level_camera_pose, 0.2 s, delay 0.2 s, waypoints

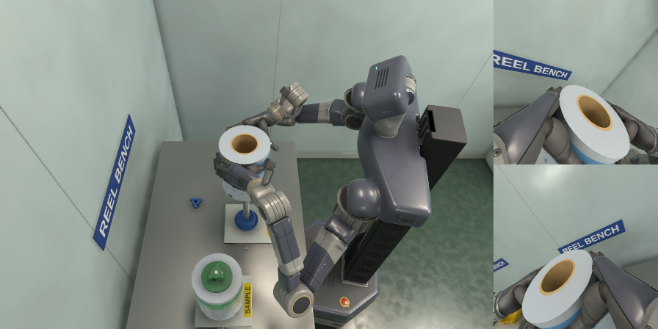R 7 843 708, -20 40 -90, -98 1 22, 96, tips 14 -38 105, 21 131 106, 4 130 109, -13 131 104, -30 124 84. L -2 843 669, 18 40 90, 98 0 -20, 96, tips 14 37 105, 21 -131 106, 4 -131 108, -13 -131 104, -31 -124 84. Base. Camera 1311, 0 79 61, 100 0 0
R502711427480540410402501522096t500500500i500500500m500500500r500500500l500500500 L499711417518540590598500480096t500500500i500500500m500500500r500500500l500500500 B500500500

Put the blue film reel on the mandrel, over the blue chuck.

R503715424482542411402500520096t508507504i506477512m500496501l500501499 L502716420519543589598500479096t511494503i506513508l500499499 B500501500
